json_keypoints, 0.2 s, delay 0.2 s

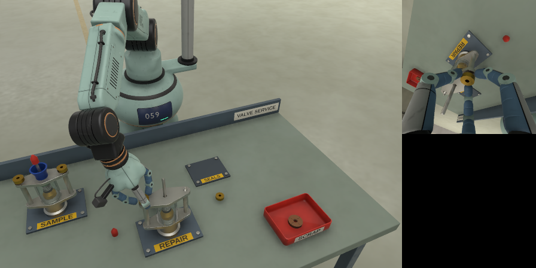R 598 -178 965, 1 26 -97, -98 -17 -6, 29, tips 0 -23 146, 19 10 144, -21 11 147. Base. Camera 1126 -243 1566, -73 31 -61, 40 92 0
{"arm": {"points": [596.0, -209.5, 1080.8, 622.0, -173.9, 966.5, 573.4, -182.4, 963.5], "thumb": [0.0, -23.0, 146.1], "index": [18.7, 10.4, 144.4], "middle": [-21.3, 10.7, 146.5]}, "base": [0.0, 0.0, 0.000]}

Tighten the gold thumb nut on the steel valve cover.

{"arm": {"points": [596.6, -209.8, 1081.3, 611.1, -152.5, 972.8, 585.7, -203.7, 958.4], "thumb": [0.0, -27.2, 146.1], "index": [23.6, 13.4, 146.6], "middle": [-24.8, 14.0, 145.9]}, "base": [0.1, 0.0, 0.000]}
